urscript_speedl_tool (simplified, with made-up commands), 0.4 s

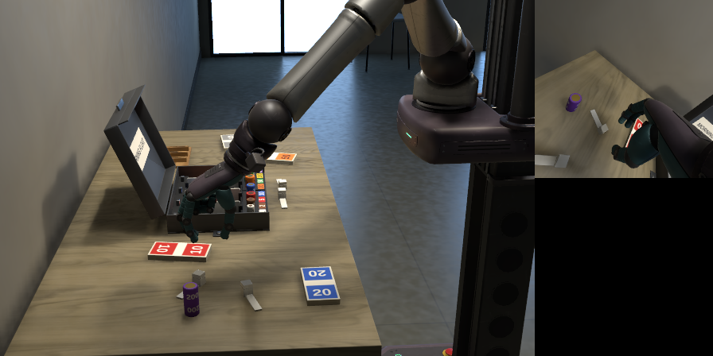R -115 575 1173, -1 100 1, -100 -1 -4, 39, tips 15 20 124, 24 74 126, 6 74 126, -10 40 66, -21 39 59. Base. Camera 671, -1 37 93, 100 1 0

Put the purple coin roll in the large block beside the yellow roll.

speedl(in_tool([0.199, 0.052, 0.026, 0.00, 0.00, 0.00]), a=5)
rq_move(151)
set_thumb([0.000, 0.000, 0.000])
set_index([0.000, 0.000, 0.000])
set_middle([0.000, 0.000, 0.000])
set_ring([0.000, 0.000, 0.000])
set_little([0.000, 0.000, 0.000])
set_base([0.000, 0.000, 0.000])
